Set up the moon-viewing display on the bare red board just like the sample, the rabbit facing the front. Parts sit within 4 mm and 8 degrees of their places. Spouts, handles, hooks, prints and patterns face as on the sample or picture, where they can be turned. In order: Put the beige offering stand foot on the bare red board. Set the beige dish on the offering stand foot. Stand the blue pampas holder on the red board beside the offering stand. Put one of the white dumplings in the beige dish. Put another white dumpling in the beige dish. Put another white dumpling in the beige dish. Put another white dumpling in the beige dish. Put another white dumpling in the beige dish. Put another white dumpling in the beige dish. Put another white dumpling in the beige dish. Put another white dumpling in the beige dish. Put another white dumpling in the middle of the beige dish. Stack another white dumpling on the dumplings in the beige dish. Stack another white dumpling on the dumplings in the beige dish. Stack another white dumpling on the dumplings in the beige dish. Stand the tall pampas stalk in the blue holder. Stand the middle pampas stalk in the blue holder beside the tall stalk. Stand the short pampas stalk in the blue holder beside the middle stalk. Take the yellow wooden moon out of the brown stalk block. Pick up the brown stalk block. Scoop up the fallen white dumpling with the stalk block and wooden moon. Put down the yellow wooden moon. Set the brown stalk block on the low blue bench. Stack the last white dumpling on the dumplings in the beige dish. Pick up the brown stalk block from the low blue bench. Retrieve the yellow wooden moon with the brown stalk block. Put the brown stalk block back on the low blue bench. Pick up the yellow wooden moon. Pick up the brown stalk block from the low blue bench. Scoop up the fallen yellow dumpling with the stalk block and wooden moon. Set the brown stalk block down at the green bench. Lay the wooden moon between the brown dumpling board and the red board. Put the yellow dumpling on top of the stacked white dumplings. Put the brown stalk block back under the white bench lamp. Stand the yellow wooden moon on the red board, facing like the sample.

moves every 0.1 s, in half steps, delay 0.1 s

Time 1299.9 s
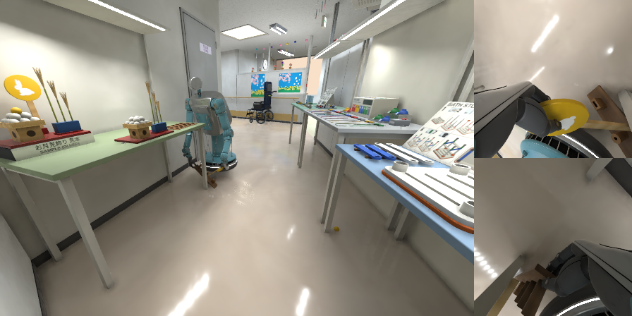C522 R379703693582547466458588522007t515532624i522553625m505556625e356606756 L459691658444549566429430491003t510465624i523449625m505444626e477604681

hold
Lt508476491i501516493m500507496
hold
hold
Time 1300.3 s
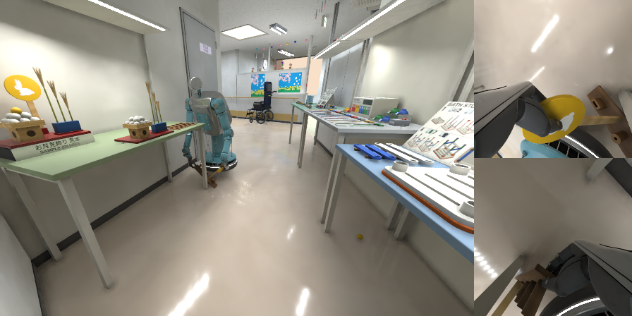C522 R379703693582547466458588522007t515532624i522553625m505556625e356606756 L459691658444549566429430491003t512465625i516447626m504447625e477604681

hold
hold
hold
hold
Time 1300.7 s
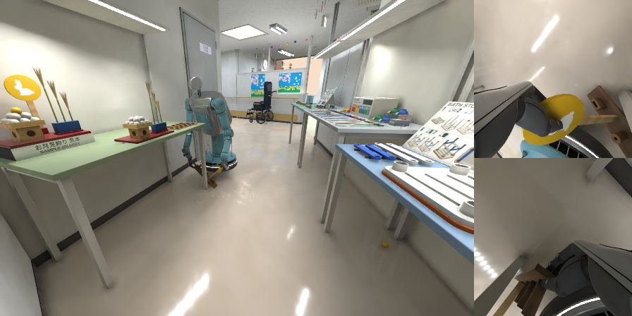C522 R379703693582547466458588522007t515532624i522553625m505556625e356606756 L459691658444549566429430491003t513465625i517447626m504447625e477604681

hold
Li503518493m500505498
hold
hold
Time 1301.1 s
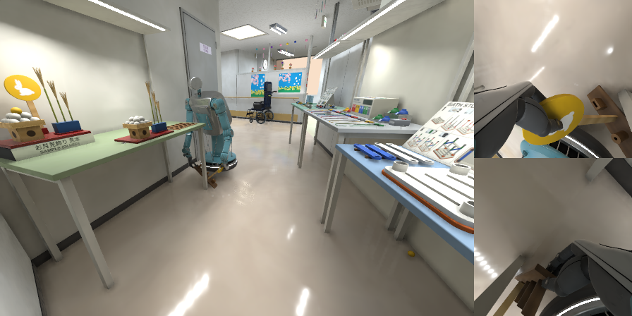C522 R379703693582547466458588522007t515532624i522553625m505556625e356606756 L459691658444549566429430491003t513465625i517447626m504447625e477604681

hold
hold
hold
hold
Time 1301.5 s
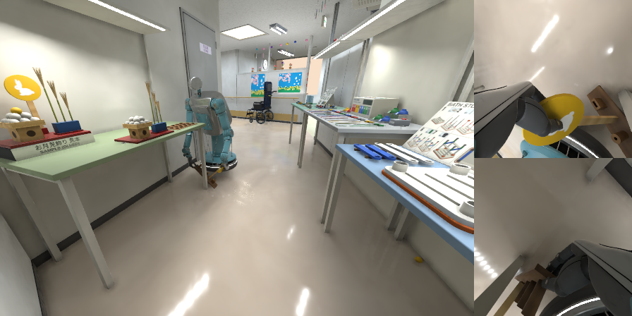C522 R379703693582547466458588522007t515532624i522553625m505556625e356606756 L459691658444549566429430491003t513465625i517447626m504447625e477604681

hold
hold
hold
hold
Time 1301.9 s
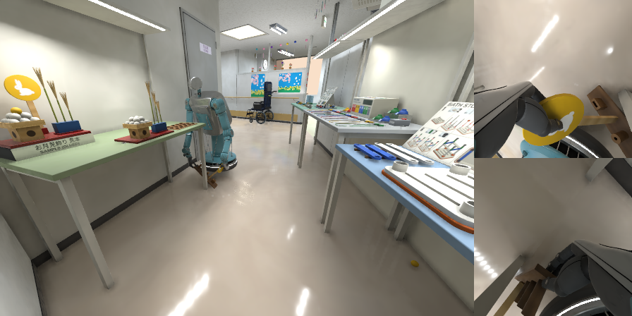C522 R379703693582547466458588522007t515532624i522553625m505556625e356606756 L459691658444549566429430491003t513465625i517447626m504447625e477604681

hold
hold
hold
Lt506475490i503519492
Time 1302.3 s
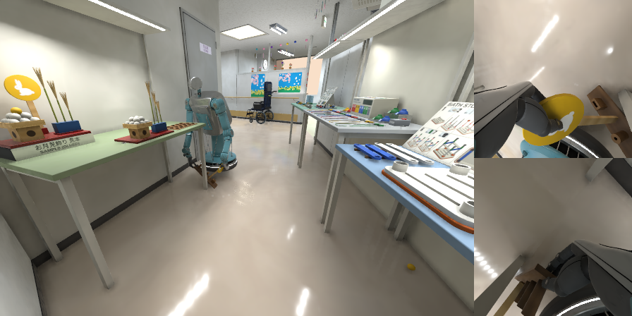C522 R379703693582547466458588522007t515532624i522553625m505556625e356606756 L459691658444549566429430491003t513465625i517447626m504447625e477604681

hold
hold
hold
Lt506476490i501518492
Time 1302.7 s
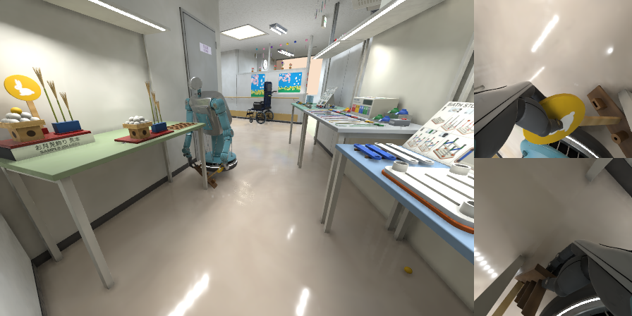C522 R379703693582547466458588522007t515532624i522553625m505556625e356606756 L459691658444549566429430491003t513465625i519447626m504447625e477604681

hold
hold
hold
hold
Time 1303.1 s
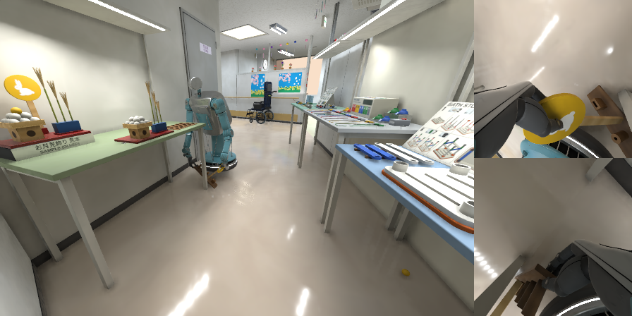C522 R379703693582547466458588522007t515532624i522553625m505556625e356606756 L459691658444549566429430491003t514465624i519447626m504447625e477604681

hold
hold
hold
hold
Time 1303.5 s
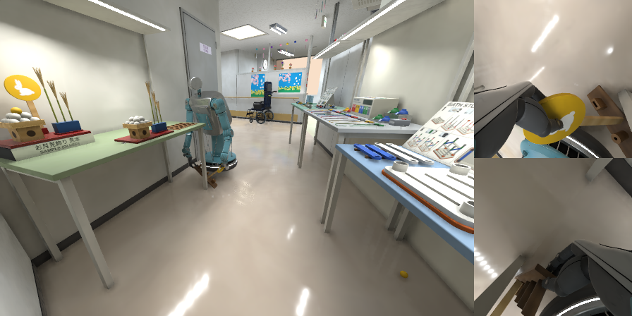C522 R379703693582547466458588522007t515532624i522553625m505556625e356606756 L459691658444549566429430491003t514465624i519447626m504447625e477604681

hold
hold
hold
hold
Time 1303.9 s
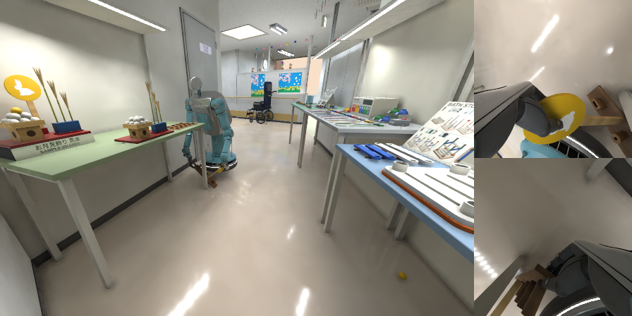C522 R379703693582547466458588522007t515532624i522553625m505556625e356606756 L459691658444549566429430491003t514465624i519447626m504447625e477604681

hold
hold
hold
hold
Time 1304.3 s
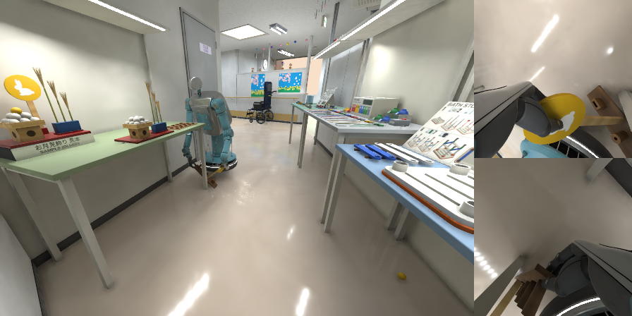C522 R379703693582547466458588522007t515532624i522553625m505556625e356606756 L459691658444549566429430491003t514465624i519447626m504447625e477604681

hold
hold
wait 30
L502498500
L504494499
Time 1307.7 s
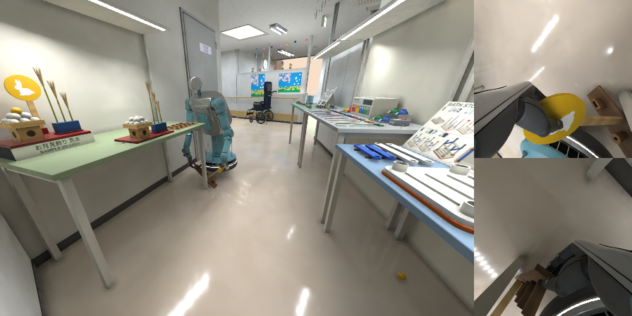C522 R379703693582547466458588522007t515532624i522553625m505556625e356606756 L459691658444549566429430491003t514465624i519447626m504447625e477604681

L509492498
L511490496
L511492496
L507494495
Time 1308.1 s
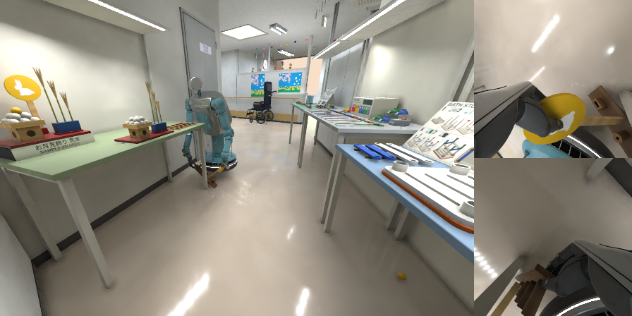C522 R379703693582547466458588522007t515532624i522553625m505556625e356606756 L461689658444549566429430491003t514465624i519447626m504447625e478603682

hold
L500498500
hold
hold
L502498498
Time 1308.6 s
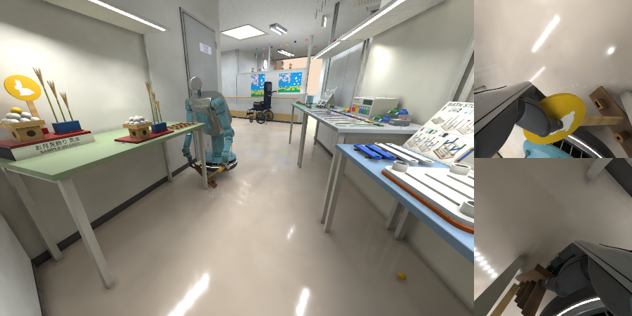C522 R379703693582547466458588522007t515532624i522553625m505556625e356606756 L461688658444549566429430491003t514465624i519447626m504447625e479603682

L505494497
L509492496
L511490496
L509492498
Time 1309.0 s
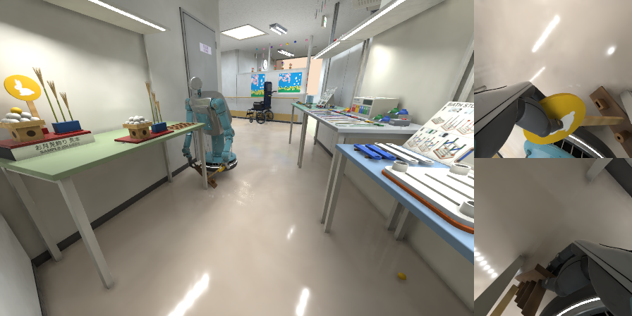C522 R379703693582547466458588522007t515532624i522553625m505556625e356606756 L462688657444549566429431491003t514465624i519447626m504447625e479603682

L506494499
L504496499
hold
hold
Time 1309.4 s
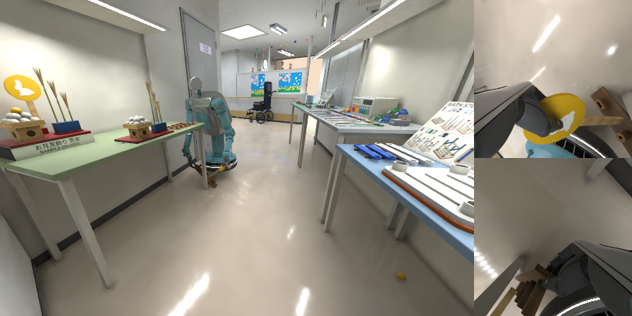C522 R379703693582547466458588522007t515532624i522553625m505556625e356606756 L464686657444549566429430491003t514465624i519447626m504447625e480603682

hold
L502498498
L504496499
L509492498
L511490496
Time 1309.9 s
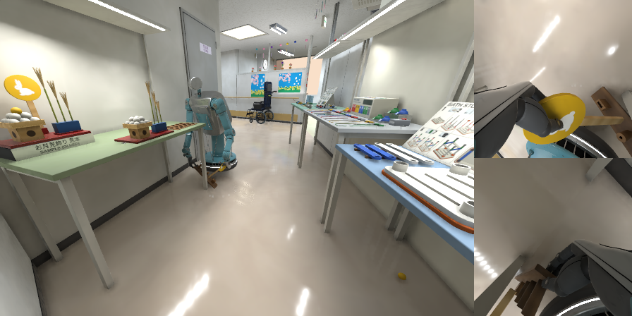C522 R379703693582547466458588522007t515532624i522553625m505556625e356606756 L464686656444549566429430491003t514465624i519447626m504447625e481602682

L509490496
L507494497
hold
hold
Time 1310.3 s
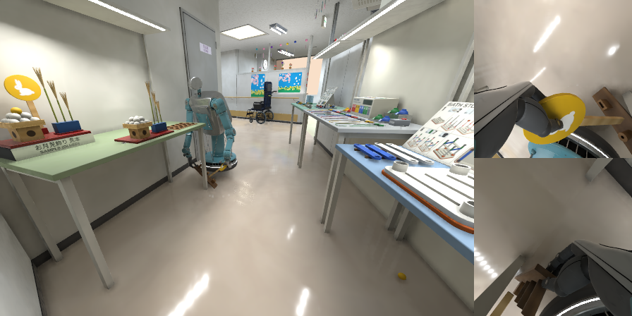C522 R379703693582547466458588522007t515532624i522553625m505556625e356606756 L466684656444549566429430491003t514465624i519447626m504447625e482602682

hold
L502496498
L507494497
L509492498
L509490498
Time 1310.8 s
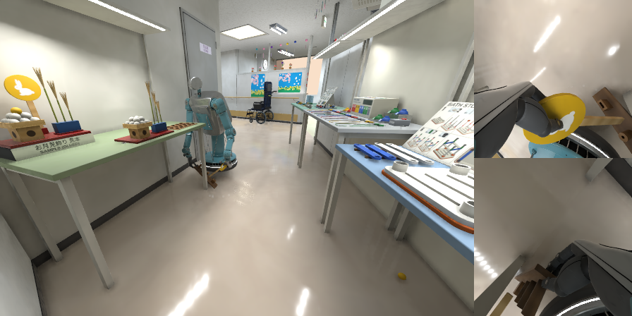C522 R379703693582547466458588522007t515532624i522553625m505556625e356606756 L467683655444549566429431491003t514465624i519447626m504447625e483602682

L509492498
L507494497t506476491i500517493m501506497
L504496499
L502498498
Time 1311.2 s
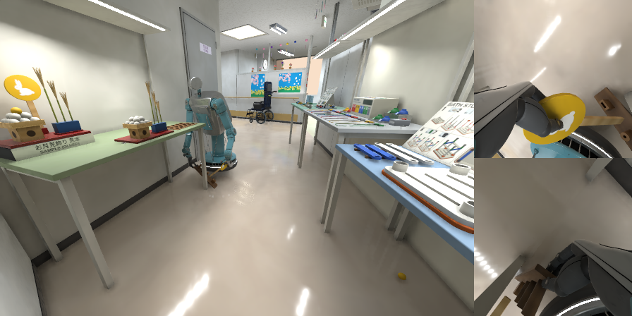C522 R379703693582547466458588522007t515532624i522553625m505556625e356606756 L468682655444549566429430491003t514465624i519447626m504447625e484601683

Li501519492
hold
Lt504477491i500518492m500507496
L502498500i497513495
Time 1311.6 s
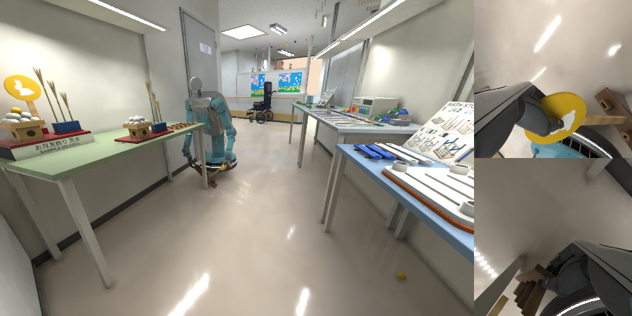C522 R379703693582547466458588522007t515532624i522553625m505556625e356606756 L469682655444549566429430491003t516465625i523447626m505446626e484601683

L506496501
L510492502
L512490502i497514494
L512490502
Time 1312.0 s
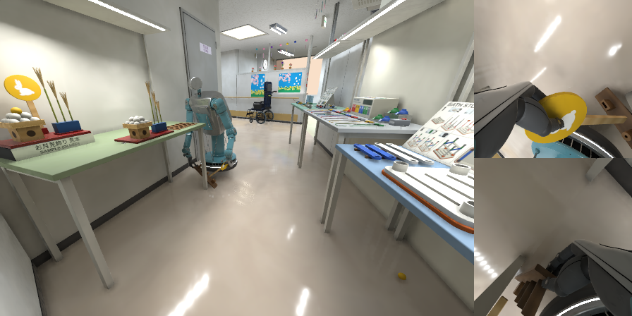C522 R379703693582547466458588522007t515532624i522553625m505556625e356606756 L470681655444549566429430491003t516465625i523447627m504446625e485601683

L510494502
Rt505533485i498479489 Li498516494
L502498500
hold
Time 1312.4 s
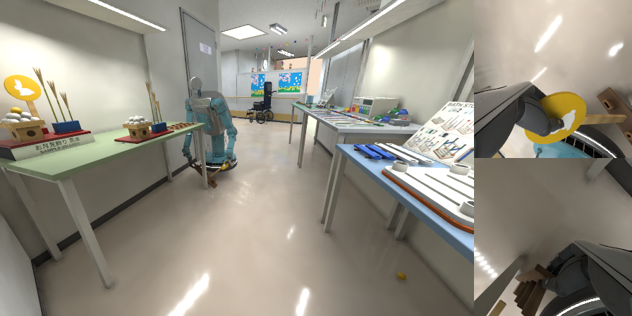C522 R379703693582547466458588522007t515532624i521553625m505556625e356606756 L472679655444549566429430491003t516465624i523447627m504446625e486600684

Ri499481490 Li496513494
hold
L502498500
Ri498480490 L506496501i498516494m500507497
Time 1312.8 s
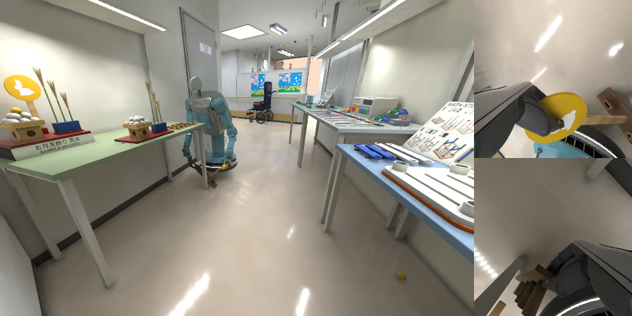C522 R379703693582547466458588522007t514532624i522553625m505556625e356606756 L472679655444549566429430491003t516465625i522447626m504446625e486600684

L510492500
L512490500
L512492502i495514494
L510494502
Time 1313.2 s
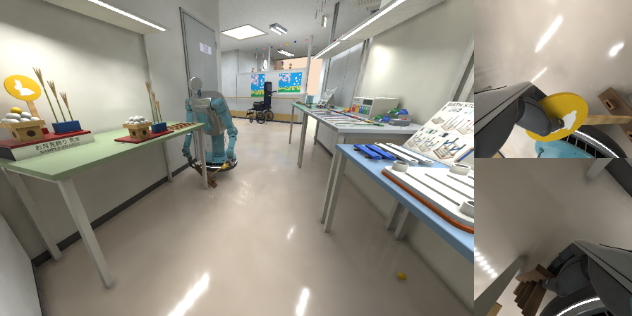C522 R379703693582547466458588522007t514532624i520553625m505556625e356606756 L474678655444549566429430491003t517465625i525448626m503446626e488600685

L504496501
Rt507533485i499481491 Lt502477491i497516493
hold
hold
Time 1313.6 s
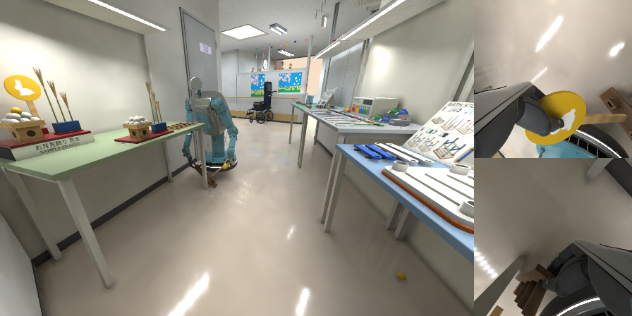C522 R379703693582547466458588522007t514532624i521553625m505556625e356606756 L475677656444549566429430491003t517465624i521446627m503447625e488599685

Ri498479490 L504498501t502477491i499518492m501506497
L506494501
L510492502
Ri500481491 L512490502
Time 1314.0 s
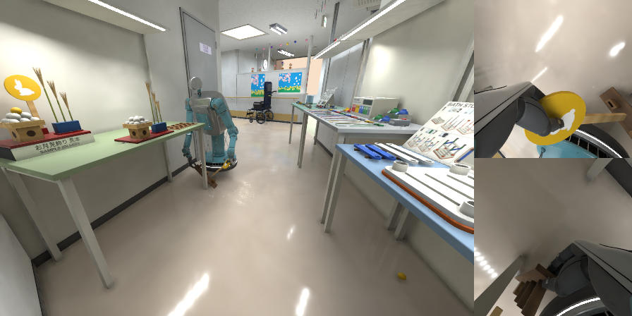C522 R379703693582547466458588522007t514533624i520554625m505556625e356606756 L475677656444549566429430491003t516465624i521446626m503447625e489599685

L512492502
L510494500
hold
hold
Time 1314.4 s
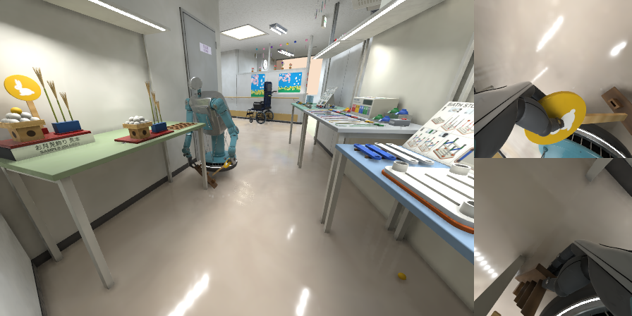C522 R379703693582547466458588522007t514533624i520554625m505555625e356606756 L478675656444549566429431491003t516465624i522446626m503447625e490598686

hold
L502496500t501477491i498517493
L506494501
L510492502
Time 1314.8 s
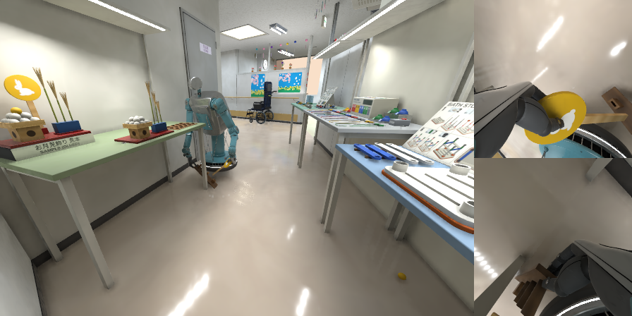C522 R379703693582547466458588522007t514533624i520554625m505555625e356606756 L478674656444549566429430491003t516465624i522446626m503446626e491598686

L512490502
L512492502
L510494502i497516493m501508496
hold
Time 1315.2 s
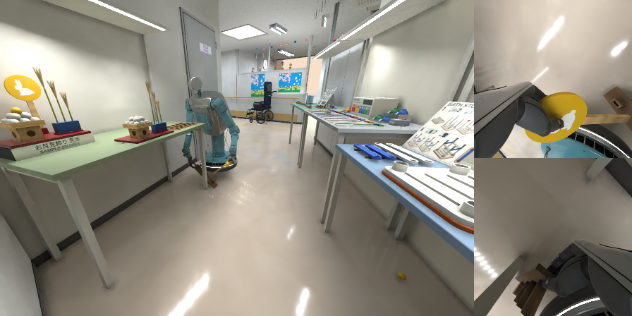C522 R379703693582547466458588522007t514533624i520554625m505555625e356606756 L480673657444549566429430491003t516465624i523447626m503446626e492597687

hold
hold
Lt501479492i496514494m501507496
L498500500t500481493i497512495
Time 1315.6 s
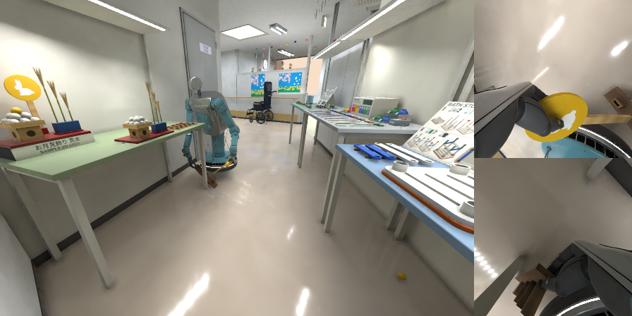C522 R379703693582547466458588522007t514533624i520554625m505555625e356606756 L481673657444549566429430491003t516465624i523447626m504446626e492597688

L496502499t500483494m500506497
L494504499
L494504499t501484494i498512495
L494504499t501484495i498511496m501505497
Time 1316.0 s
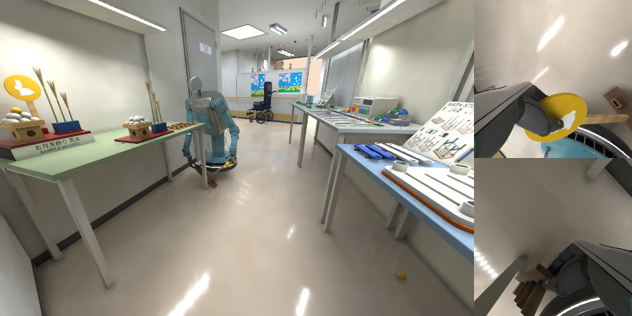C522 R379703693582547466458588522007t514533624i520554625m505555625e356606756 L480673657444549566429431491003t515465625i523447626m503446625e492597687

L494504499
Lt501485495
hold
L500500500
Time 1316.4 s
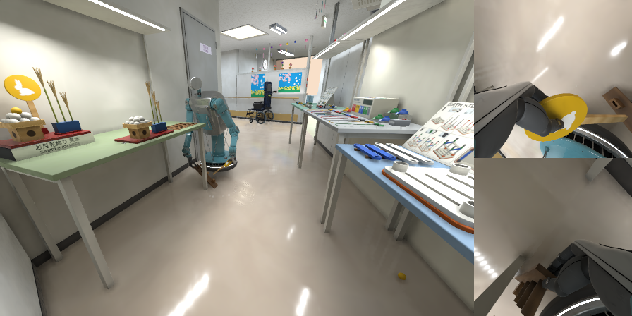C522 R379703693582547466458588522007t514533624i520554625m505555625e356606756 L479674656444549566429431491004t515465625i523447626m504446625e491598687

hold
hold
L498500500
hold
L496502499i498510496m500505498
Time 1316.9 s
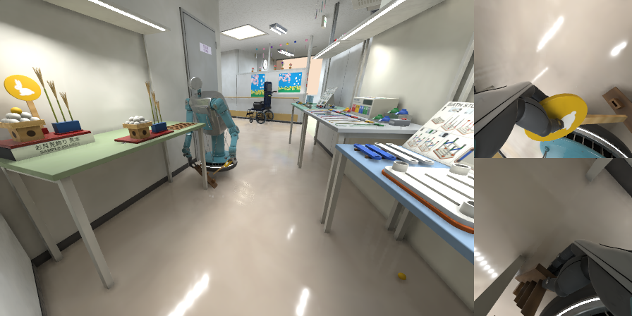C522 R379703693582547466458588522007t514533624i520554625m505555625e356606756 L479674656444549566429430491004t515465625i523447626m504446625e491598687

L494504499
L494504499
L496504499
L496504499
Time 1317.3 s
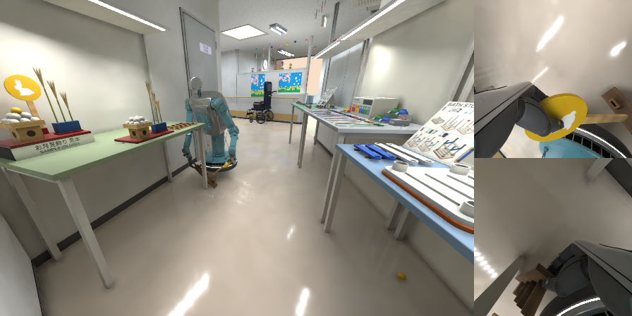C522 R379703693582547466458588522007t514533624i520554625m505555625e356606756 L478675656444549566429431491004t515465625i522447626m504446625e491598686

L496502499
hold
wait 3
L502498500
L504496501
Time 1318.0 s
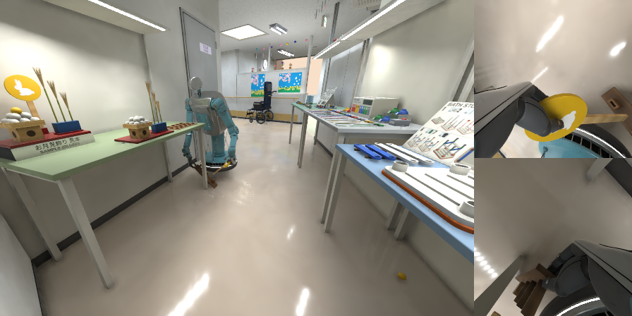C522 R379703693582547466458588522007t514533624i520554625m505555625e356606756 L477675656444549566429430491004t515465625i522447626m504446625e490598686

L506496501
L506496501
Rt506532485 L506496501
L506496501
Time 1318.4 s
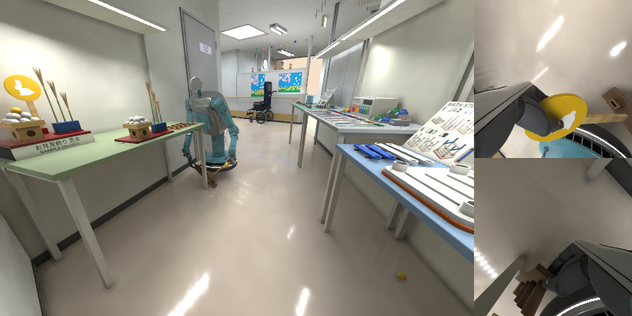C522 R379703693582547466458588522007t514533624i520554625m505555625e356606756 L478674656444549566429430491004t515465625i522447626m504446625e491598687

hold
L502498500
hold
hold
hold
